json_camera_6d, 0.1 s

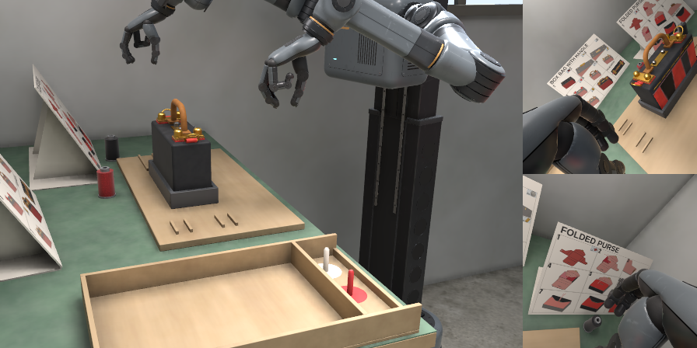R -320 -310 1539, 0 95 32, -97 -8 22, 52, tips 17 13 124, 27 81 124, 6 81 125, -13 40 66. L 48 -152 1171, 0 95 32, 100 -1 3, 22, tips 17 -27 124, 25 -66 125, 6 -66 125, -13 -41 66. Base. Camera 519, 1 -95 -32
{"right": {"position": [-0.320, -0.310, 1.539], "rotation": [-0.237, 0.313, -0.920, -0.972, -0.079, 0.223], "gripper": 0.052, "thumb": [0.017, 0.013, 0.124], "index": [0.027, 0.081, 0.124], "middle": [0.006, 0.081, 0.125], "ring": [-0.013, 0.040, 0.066]}, "left": {"position": [0.048, -0.152, 1.171], "rotation": [-0.035, -0.319, 0.947, 0.999, -0.013, 0.032], "gripper": 0.022, "thumb": [0.017, -0.027, 0.124], "index": [0.025, -0.066, 0.125], "middle": [0.006, -0.066, 0.125], "ring": [-0.013, -0.041, 0.066]}, "base": [0.000, 0.000, 0.000]}

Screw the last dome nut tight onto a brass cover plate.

{"done": true}
